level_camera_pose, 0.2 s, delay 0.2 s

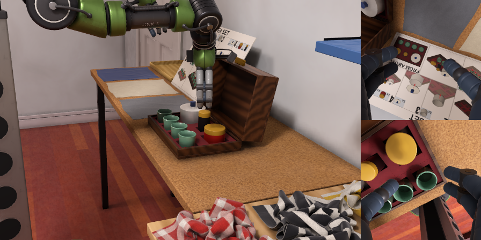R 74 332 1045, 5 99 -9, -5 -8 -100, 58, tips 0 -38 145, 12 37 146, -12 37 147. L -76 212 1450, 36 92 -14, -42 29 86, 59, tips 0 39 146, 12 -37 147, -12 -37 147. Base. Camera 1263, 1 35 94, 100 -3 0
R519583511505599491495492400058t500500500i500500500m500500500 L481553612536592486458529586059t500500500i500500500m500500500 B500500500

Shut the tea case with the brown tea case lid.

R526582502510597480525478406058 L491554605544588481443544570038t500487498i500511499m500511499
